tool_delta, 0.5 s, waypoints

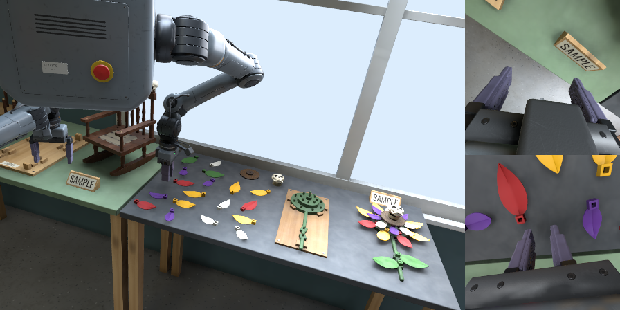R -166 696 1148, 0 100 1, -20 0 -98, 27. L -542 616 1046, 0 100 0, 98 0 17, 94. Base. Camera 739, 6 45 89, 99 -13 0

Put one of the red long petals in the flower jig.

R533468509500501494500 L500500500 B500500500
